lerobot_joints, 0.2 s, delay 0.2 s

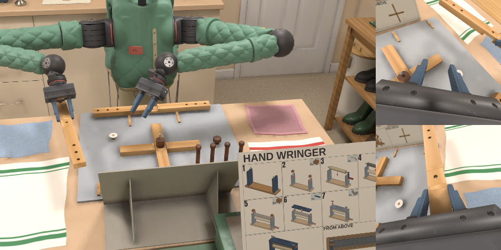R joints 104 74 -94 128 -119 58 51, 734 -338 124, 76 18 -63, 22 -98 -1, 40. L joints 106 36 -95 116 -112 49 48, 767 -68 149, 55 -54 -64, -71 -71 0, 46. Torso joints 501. Base. Camera 2182 -134 1060, -81 14 -56, 15 99 3
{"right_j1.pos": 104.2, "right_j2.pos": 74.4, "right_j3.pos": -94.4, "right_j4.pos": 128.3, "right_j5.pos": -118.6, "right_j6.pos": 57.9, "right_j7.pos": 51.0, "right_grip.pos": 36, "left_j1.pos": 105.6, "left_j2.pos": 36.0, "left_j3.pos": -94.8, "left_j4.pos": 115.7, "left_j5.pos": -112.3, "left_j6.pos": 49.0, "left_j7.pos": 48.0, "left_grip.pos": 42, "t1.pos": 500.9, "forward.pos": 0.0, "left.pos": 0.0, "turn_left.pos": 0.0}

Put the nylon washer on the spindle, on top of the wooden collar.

{"right_j1.pos": 104.2, "right_j2.pos": 74.4, "right_j3.pos": -94.3, "right_j4.pos": 128.4, "right_j5.pos": -118.9, "right_j6.pos": 57.9, "right_j7.pos": 51.1, "right_grip.pos": 27, "left_j1.pos": 102.3, "left_j2.pos": 29.4, "left_j3.pos": -95.3, "left_j4.pos": 116.6, "left_j5.pos": -117.8, "left_j6.pos": 48.4, "left_j7.pos": 52.0, "left_grip.pos": 42, "t1.pos": 501.0, "forward.pos": 0.0, "left.pos": 0.1, "turn_left.pos": 0.0}
